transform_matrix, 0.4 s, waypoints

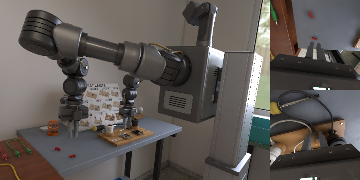R 483 -20 31, 0 0 -100, -2 -100 0, 26. L 391 399 98, 0 0 -100, -18 -98 0, 12. Base. Camera -285 787 403, 66 -74 -12, -73 -67 9
right matrix: 1.000 -0.023 0.004 0.483 -0.023 -1.000 0.004 -0.020 0.004 -0.004 -1.000 0.031; gripper: 0.026
left matrix: 0.984 -0.179 0.002 0.391 -0.179 -0.984 -0.003 0.399 0.003 0.003 -1.000 0.098; gripper: 0.012
base: 0.000 0.000 0.000

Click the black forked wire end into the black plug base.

right matrix: 1.000 -0.023 0.003 0.464 -0.023 -1.000 -0.001 -0.020 0.003 0.001 -1.000 0.035
left matrix: 0.984 -0.179 0.002 0.392 -0.179 -0.984 -0.004 0.400 0.002 0.003 -1.000 0.097
